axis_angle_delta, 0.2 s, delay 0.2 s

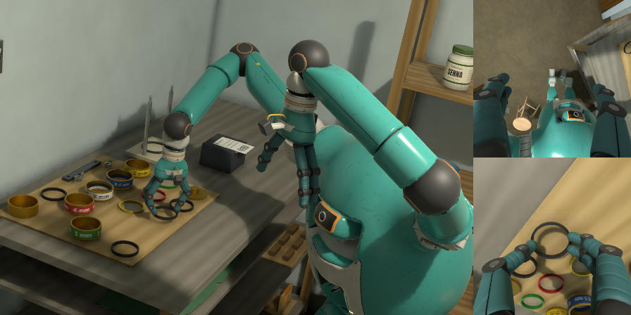R 327 -444 847, 0 -1 -100, 98 -20 1, 47, tips 0 -33 145, 12 32 146, -12 32 147. L 423 120 1205, 0 0 -100, 0 -100 0, 126, tips 0 75 145, 12 -74 147, -12 -74 147. Base. Camera 1266 1095 1774, -55 -74 -39, -83 54 15

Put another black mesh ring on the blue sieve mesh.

right position: 0.8 -6.6 3.7; rotation: -0.23 -0.63 -0.74 0.1; gripper: 3.3; thumb: 0.0 0.7 -0.1; index: 0.0 -0.5 -0.1; middle: 0.0 -0.6 -0.1
left position: 0.0 0.0 0.0
base: 0.0 0.0 0.0
